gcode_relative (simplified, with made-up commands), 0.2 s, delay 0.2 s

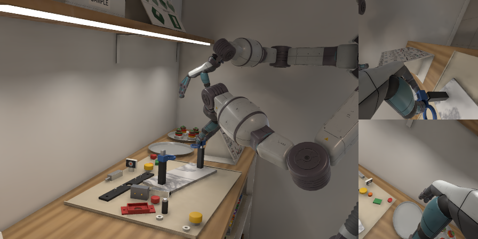R 773 -106 1131, 0 0 -100, 100 0 0, 119, tips 21 -14 152, 30 130 154, 6 130 155. L 686 74 968, 52 -9 -85, 27 96 6, 12, tips 21 -34 153, 23 -78 154, 9 -56 78. Base. Camera 376 1467 1327, 28 -94 -19, -95 -30 5

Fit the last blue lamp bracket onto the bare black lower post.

T2 G91 G1 X0.0 Y-0.5 Z-0.4 A0.0 B0.0 C0.0 S0.0
